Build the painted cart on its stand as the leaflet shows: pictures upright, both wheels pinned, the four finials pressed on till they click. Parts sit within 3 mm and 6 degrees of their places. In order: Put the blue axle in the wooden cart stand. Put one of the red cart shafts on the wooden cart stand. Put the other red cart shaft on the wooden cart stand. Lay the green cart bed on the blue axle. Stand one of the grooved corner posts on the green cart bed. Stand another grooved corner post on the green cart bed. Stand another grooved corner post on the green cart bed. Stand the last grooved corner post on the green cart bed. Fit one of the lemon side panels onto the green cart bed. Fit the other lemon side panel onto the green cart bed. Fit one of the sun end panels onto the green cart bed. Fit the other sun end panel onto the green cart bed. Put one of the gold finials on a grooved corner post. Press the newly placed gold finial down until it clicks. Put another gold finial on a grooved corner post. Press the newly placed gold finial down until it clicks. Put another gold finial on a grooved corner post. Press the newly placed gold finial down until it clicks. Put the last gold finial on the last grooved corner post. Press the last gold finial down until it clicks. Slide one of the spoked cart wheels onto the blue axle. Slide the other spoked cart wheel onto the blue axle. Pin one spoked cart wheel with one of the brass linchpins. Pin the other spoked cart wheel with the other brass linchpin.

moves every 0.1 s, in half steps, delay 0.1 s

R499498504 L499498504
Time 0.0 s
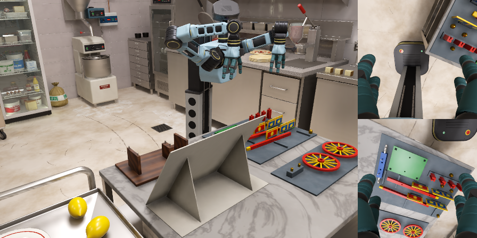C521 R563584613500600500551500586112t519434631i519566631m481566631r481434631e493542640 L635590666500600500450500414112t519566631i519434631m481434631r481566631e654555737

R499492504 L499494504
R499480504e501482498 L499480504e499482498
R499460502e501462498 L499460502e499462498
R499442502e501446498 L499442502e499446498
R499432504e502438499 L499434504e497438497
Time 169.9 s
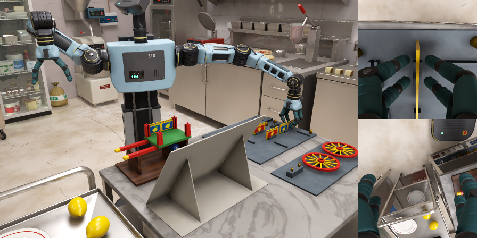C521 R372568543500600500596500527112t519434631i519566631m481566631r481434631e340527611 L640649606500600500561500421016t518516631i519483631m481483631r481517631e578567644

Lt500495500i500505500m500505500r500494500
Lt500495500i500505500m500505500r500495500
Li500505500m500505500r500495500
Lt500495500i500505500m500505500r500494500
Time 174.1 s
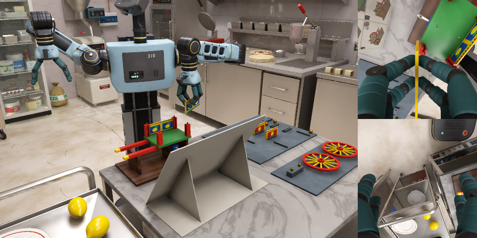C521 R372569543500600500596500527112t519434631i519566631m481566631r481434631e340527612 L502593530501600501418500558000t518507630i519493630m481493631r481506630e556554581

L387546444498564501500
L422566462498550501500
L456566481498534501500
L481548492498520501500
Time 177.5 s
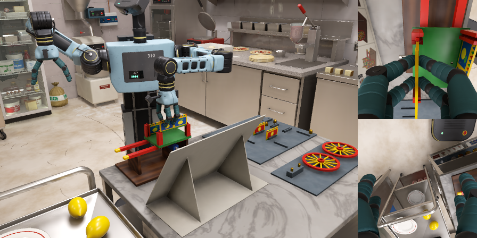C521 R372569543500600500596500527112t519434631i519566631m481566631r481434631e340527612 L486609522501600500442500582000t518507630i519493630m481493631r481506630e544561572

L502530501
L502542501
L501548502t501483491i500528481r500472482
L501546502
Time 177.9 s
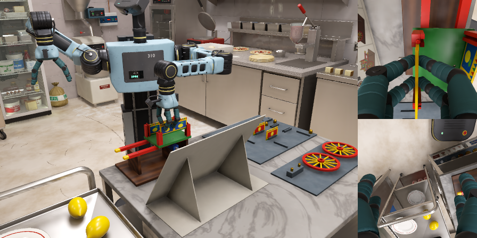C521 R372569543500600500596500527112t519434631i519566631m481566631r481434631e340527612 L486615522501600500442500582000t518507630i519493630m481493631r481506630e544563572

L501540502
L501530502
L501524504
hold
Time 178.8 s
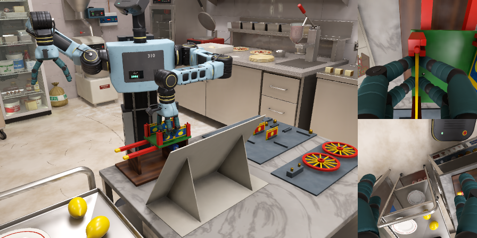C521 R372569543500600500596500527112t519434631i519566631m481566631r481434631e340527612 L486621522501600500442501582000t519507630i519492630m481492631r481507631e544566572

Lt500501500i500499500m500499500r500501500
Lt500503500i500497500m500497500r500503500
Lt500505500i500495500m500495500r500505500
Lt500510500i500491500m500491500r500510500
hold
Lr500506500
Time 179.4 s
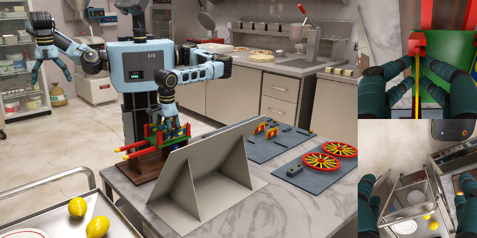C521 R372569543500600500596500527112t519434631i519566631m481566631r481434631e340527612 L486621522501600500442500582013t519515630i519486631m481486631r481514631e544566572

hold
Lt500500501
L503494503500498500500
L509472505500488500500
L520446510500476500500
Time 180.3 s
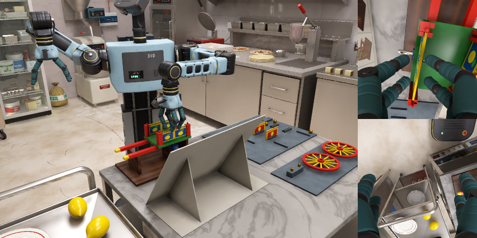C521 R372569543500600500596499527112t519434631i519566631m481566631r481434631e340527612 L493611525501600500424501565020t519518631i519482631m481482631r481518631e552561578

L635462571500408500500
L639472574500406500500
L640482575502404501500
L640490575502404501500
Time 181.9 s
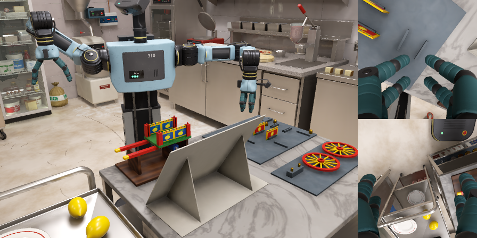C521 R372568543500600500596500527112t519434631i519566631m481566631r481434631e340527611 L578613567499600500475500403020t519518631i519482631m481482631r481518631e578563645

L631552570501406498500
L628560567501408498500
L617570562501412498500e496506520
L603580553501416498500e498508508
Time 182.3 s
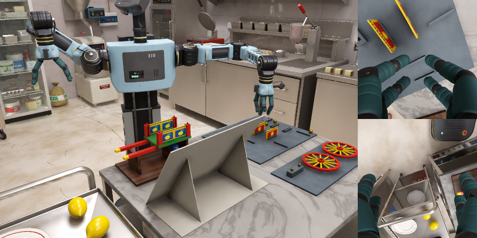C521 R372568543500600500596500527112t519434631i519566631m481566631r481434631e340527611 L598621577499600500525500403020t519518631i519482631m481482631r481518631e577562651

L574586541501432498500e501510496
L546584526501448496500
L523562515
L508538507501484498500
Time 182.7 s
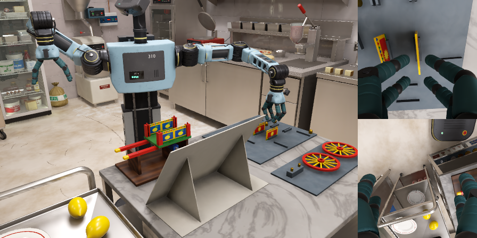C521 R372568543500600500596500527112t519434631i519566631m481566631r481434631e340527611 L610634583499600500558501418020t519518631i519482631m481482631r481518631e577564650

hold
hold
hold
hold
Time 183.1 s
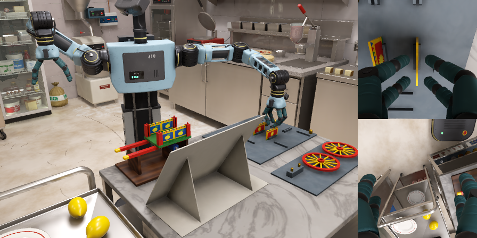C521 R372568543500600500596500527112t519434631i519566631m481566631r481434631e340527611 L611638584500600500562501421020t519518631i519482631m481482631r481518631e577564649

hold
hold
L498498501
L496498501
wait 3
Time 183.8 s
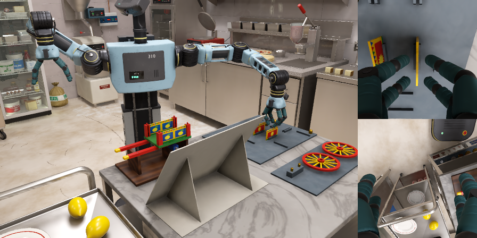C521 R372568543500600500596500527112t519434631i519566631m481566631r481434631e340527611 L610638583500600500561500421020t519518631i519482631m481482631r481518631e577564650

L498516501
L499532502
L499548502
L499554502
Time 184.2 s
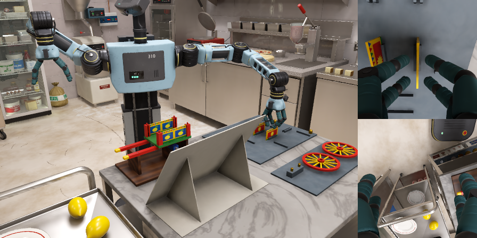C521 R372568543500600500596500527112t519434631i519566631m481566631r481434631e340527611 L610641584500600501562501421020t519518631i519482631m481482631r481518631e578564649

L498548501
L498536501
L499520502
hold
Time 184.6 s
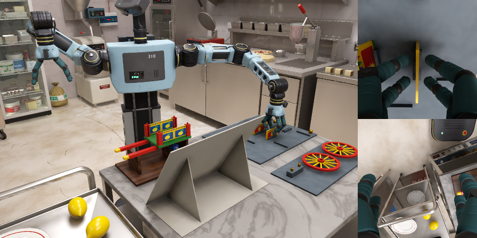C521 R372568543500600500596500527112t519434631i519566631m481566631r481434631e340527611 L610648584500600501562501421020t519518631i519482631m481482631r481518631e578565647

hold
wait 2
Lt500494500i500504500m500505500r500496500
hold
Lt500494500r500496500
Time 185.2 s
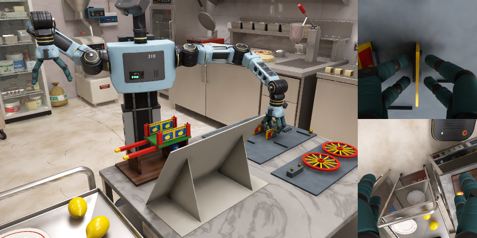C521 R372568543500600500596500527112t519434631i519566631m481566631r481434631e340527611 L610649584500600500561501421016t519516631i519483631m481483631r481517631e578566647

Lt500494500i500504500m500505500r500496500
Lt500494500i500504500m500505500r500496500
Lt500494499i500504500m500505500r500496500
Lt500495499i500504500m500505500r500496500
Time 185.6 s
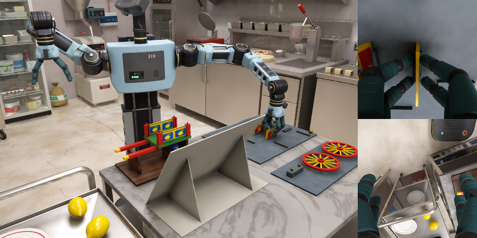C521 R372568543500600500596500527112t519434631i519566631m481566631r481434631e340527611 L610649584500600500561500421004t519508631i519488631m481489631r481512631e578566647

Lt500499500i500504500m500501500r500496500
Li500504500r500496500
Li500499500m500499499r500496500
Lt500498499i500501499m500502499r500499499
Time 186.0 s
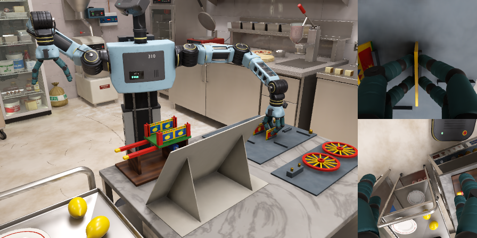C521 R372568543500600500596500527112t519434631i519566631m481566631r481434631e340527611 L610648584500600500561500421001t519508632i519490631m481490631r481508631e578566647

Lt500491495i500513494m500514494r500489494
Lt500483491i500525487m500525487r500479488
Lt500479488i500531481m500531481r500472482
hold
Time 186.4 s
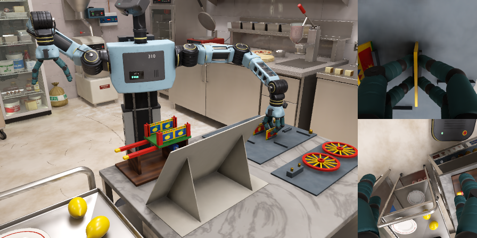C521 R372568543500600500596500527112t519434631i519566631m481566631r481434631e340527611 L611649584500600500561501421000t519506630i519491630m481492631r481506630e578566647

hold
L498470499
L494440498499504498500
L471412491499514498500
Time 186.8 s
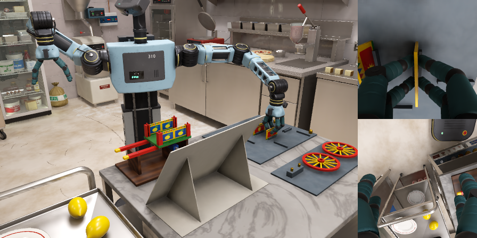C521 R372568543500600500596500527112t519434631i519566631m481566631r481434631e340527611 L610645583500600500561500421000t519505630i519492630m481492630r481506630e578565648

L444402484500526500500
L410402471500538500500
L385408460502548501500
L366416454502554501500
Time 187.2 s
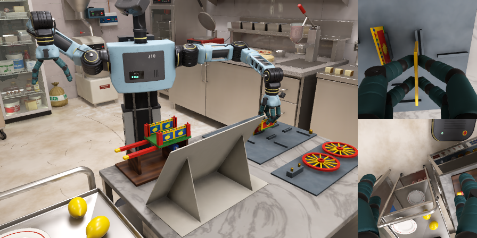C521 R372568543500600500596500527112t519434631i519566631m481566631r481434631e340527611 L599631579501600500547499412000t519505630i519492630m481492630r481506630e577563652

L356422451502560501500
L352426450502562501500
L350428449502564501500
L350428449502566501500
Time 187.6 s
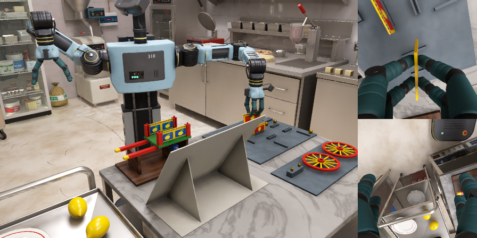C521 R372568543500600500596500527112t519434631i519566631m481566631r481434631e340527611 L577619571502600500517500401000t519505630i519492630m481492630r481506630e578563648

L350428449501568502500
Re501500498 L350428449501568502500e510502403
L350428449501568502500
L350432449502568501500
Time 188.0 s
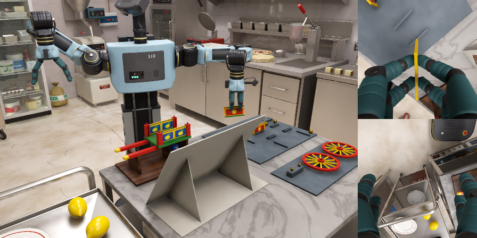C521 R372568543500600500596500527112t519434631i519566631m481566631r481434631e340527611 L554608563501600500481501402000t519505630i519492630m481492630r481506630e580564634

L348436449502568501500
L344444448500568500500
L343450447501566502500
L341460447499564502500e444478352
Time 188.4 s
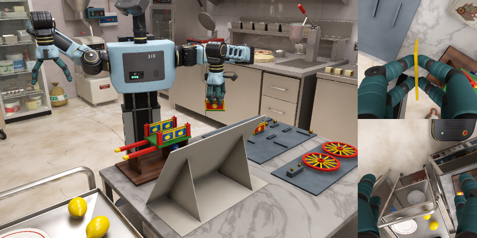C521 R372568543500600500596500527112t519434631i519566631m481566631r481434631e340527611 L531599555502600501448502415000t519505630i519492630m481492630r481506630e576563612

L341472447501560502500e429462358
L348490449499554502500e423466373
L363512455500548500500
L399538468499536502500
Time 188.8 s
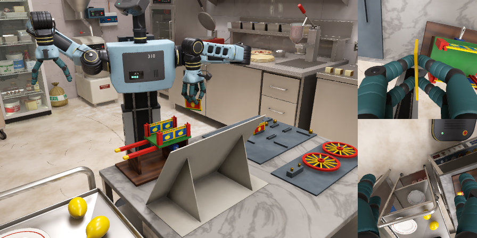C521 R372569543500600500596500527112t519434631i519566631m481566631r481434631e340527611 L507596546502600501425503434000t519505630i519492630m481492630r481506630e565558591

L435558481499526502500
L467552492499516502500
L486534498
hold
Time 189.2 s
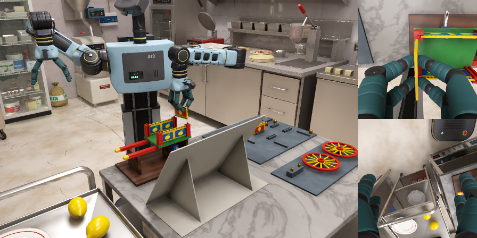C521 R372569543500600500596500527112t519434631i519566631m481566631r481434631e340527611 L499604543502600501418503443000t519505630i519492630m481492630r481506630e561560585

hold
hold
hold
hold
hold
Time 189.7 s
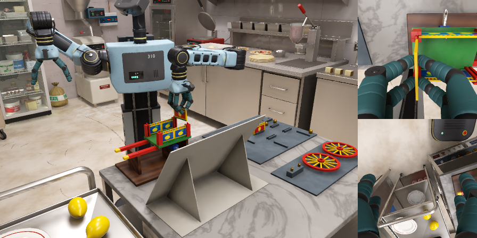C521 R372569543500600500596500527112t519434631i519566631m481566631r481434631e340527611 L499604543502600501417502444000t519505630i519492630m481492630r481506630e561561585

L503500503
L505500504
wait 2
Lt500481489
hold
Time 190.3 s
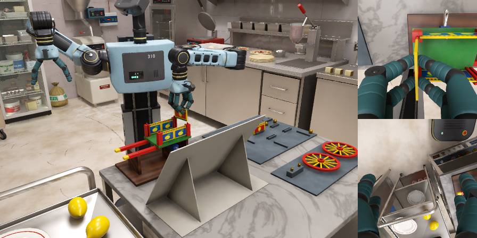C521 R372569543500600500596500527112t519434631i519566631m481566631r481434631e340527611 L499605543502600501417502444000t519505630i519492630m481492630r481506630e561561585

hold
L501502502499502504500
L501508502498504506500
L501514502
L503518503
L501516502
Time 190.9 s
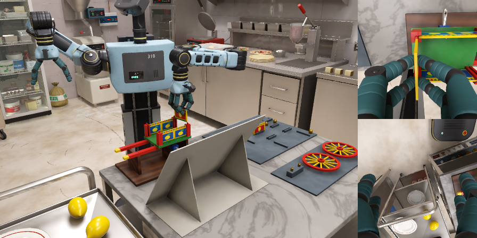C521 R372568543500600500596500527112t519434631i519566631m481566631r481434631e340527611 L499606544500600500416500445000t519505630i519492630m481492630r481506630e562562586

L501514502
hold
hold
Lt500482491
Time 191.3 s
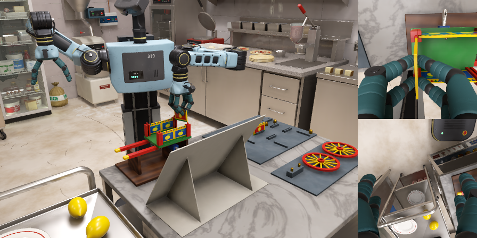C521 R372569543500600500596500527112t519434631i519566631m481566631r481434631e340527611 L499606543500600499416500445000t519505630i519491630m481492630r481506630e562562586

hold
hold
L501508504514500508500
L501508504521500513500
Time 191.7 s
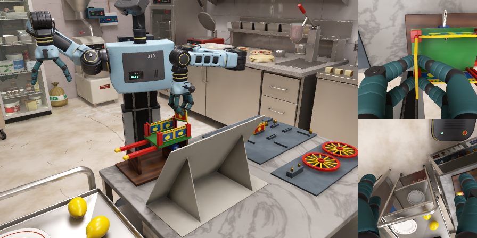C521 R372569543500600500596500527112t519434631i519566631m481566631r481434631e340527611 L499606544500600500416500445000t519505630i519492630m481492630r481506630e562562586

L501508504521500513500
hold
hold
L501508504
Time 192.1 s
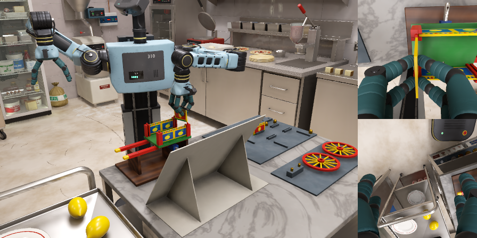C521 R372569543500600500596500527112t519434631i519566631m481566631r481434631e340527611 L499606544496600507416500445000t519505630i519492630m481492630r481506630e562563586

hold
hold
L501508504506500502500
hold
hold
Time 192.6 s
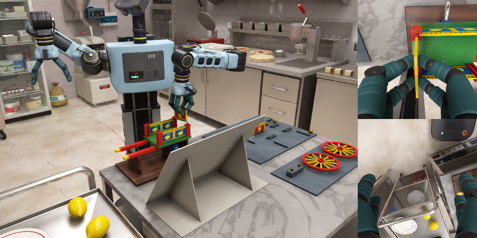C521 R372569543500600500596500527112t519434631i519566631m481566631r481434631e340527611 L499606544496600508416501445000t519505630i519492630m481492630r481506630e561563586

hold
hold
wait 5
L501516504
L500520506
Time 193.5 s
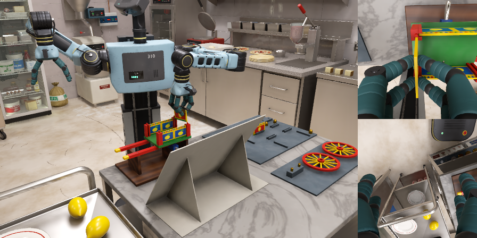C521 R372569543500600500596500527112t519434631i519566631m481566631r481434631e340527611 L499606544496600508416501445000t519505630i519492630m481492630r481506630e561563586

L502522507
hold
hold
hold
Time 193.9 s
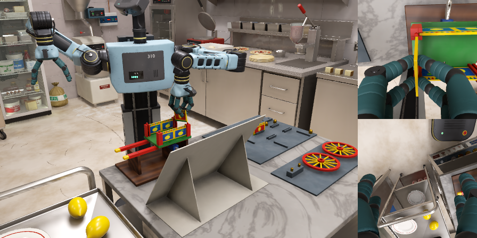C521 R372569543500600500596500527112t519434631i519566631m481566631r481434631e340527611 L499608544496600508416501445000t519505630i519492630m481492631r481506630e561564586

hold
hold
L501524502
L501540502
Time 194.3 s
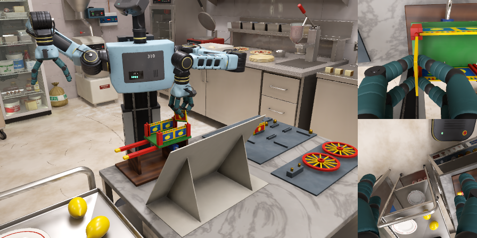C521 R372569543500600500596500527112t519434631i519566631m481566631r481434631e340527611 L499608544496600508416501445000t519505630i519492630m481492630r481506630e561564586

L501552502t500482490r500472481
L501554502
L501548502
L499540504
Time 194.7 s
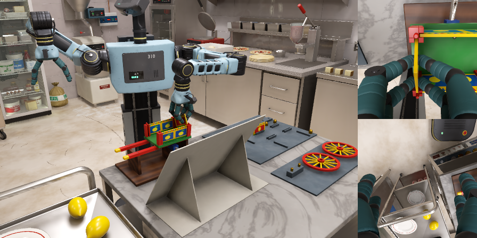C521 R372569543500600500596500527112t519434631i519566631m481566631r481434631e340527611 L499616544495599510416501445000t519506631i519492630m481492630r481506630e562568586

L501530504
L501532504
Lt500480488i500528482r500473482
hold
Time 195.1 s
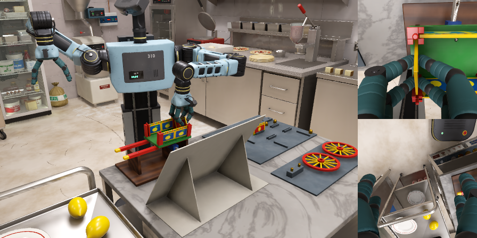C521 R372569544500600500596500527112t519434631i519566631m481566631r481434631e340527611 L499619544495599510416501445000t519505630i519492630m481492630r481506629e562569586

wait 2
L501506504t500483490i500525485m500526484r500476486
L501500502500500500500t500486493i500520489m500521489r500481490
Lt500489495i500516492m500517492r500485493
L501500502t500491496i500514494m500514494r500488495
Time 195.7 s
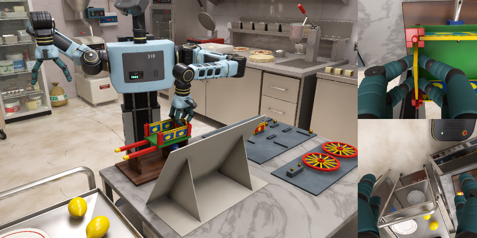C521 R372569543500600500596500527112t519434631i519566631m481566631r481434631e340527611 L499619544494599511416501445000t519506630i519491630m481492630r481506629e562569586

Lt500492497i500512495m500512495r500490496
Lt500493497i500510496m500511495r500491496
Lt500494497i500509496m500510496r500492497
Lm500509496r500493497
Lt500494498i500508497m500508497
Li500507497r500494497
Lt500495498m500507497r500494498
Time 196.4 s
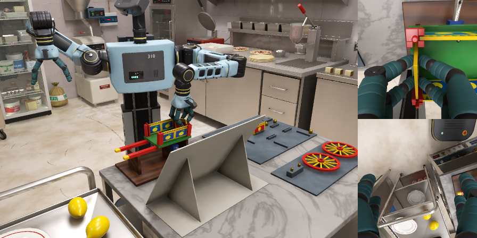C521 R372568543500600500596500527112t519434631i519566631m481566631r481434631e340527611 L499619544494599511416501445000t519506631i519491631m481492631r481507630e562569586

hold
hold
L499504504498500499500
L499508504497500497500i500507498m500506498
L499512504495500496500
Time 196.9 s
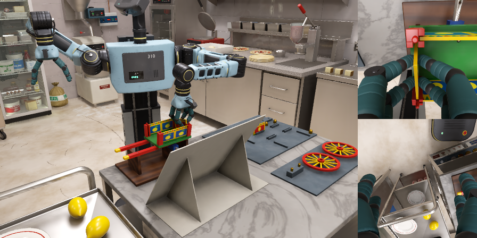C521 R372568543500600500596500527112t519434631i519566631m481566631r481434631e340527611 L499619544494599511416501445000t519506631i519491631m481492631r481508630e562569586

L499514504495500496500
L499516504495500496500i500507497
L499514504495498496500
L499516504493498496500
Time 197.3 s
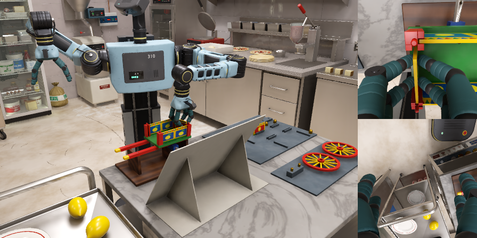C521 R372569543500600500596500527112t519434631i519566631m481566631r481434631e340527611 L499621544496600508416501445000t519506631i519490631m481491631r481507630e562570586

L499514504
L501510504495500496500
hold
hold
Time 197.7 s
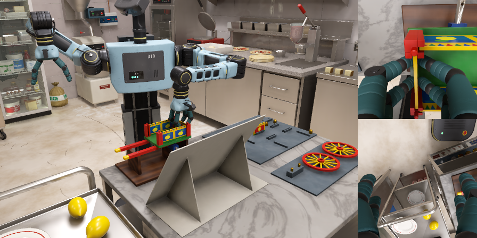C521 R372568543500600500596500527112t519434631i519566631m481566631r481434631e340527611 L499623544498600505417501445000t519506631i519490631m481491631r481507630e562570587

hold
hold
L501500502
hold
hold
hold
L501500502
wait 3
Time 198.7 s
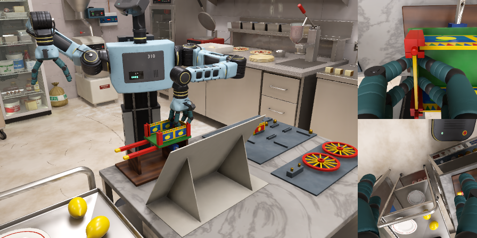C521 R372569543500600500596500527112t519434631i519566631m481566631r481434631e340527611 L499623544499600505417502445000t519506631i519490631m481491631r481507631e562570586

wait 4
Lt500497499i500506498m500506498r500495498
Lt500499500i500502499m500502499r500498499
Lt500501500i500499500m500499500r500501500
L501500502t500503500i500497500m500497500r500503500
Lt500505500i500495500m500495500r500505500
Lt500512500i500490500m500490500r500511500
Lt500509500i500494500m500493500r500508500
hold
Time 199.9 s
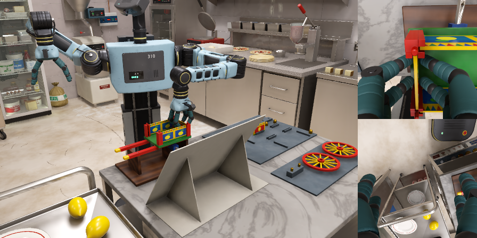C521 R372569543500600500596500527112t519434631i519566631m481566631r481434631e340527611 L499623544499600505417502445015t519515631i519483631m481484631r481514631e562570587

hold
hold
L501496502
L501474502500496500500
L503446503500492500500
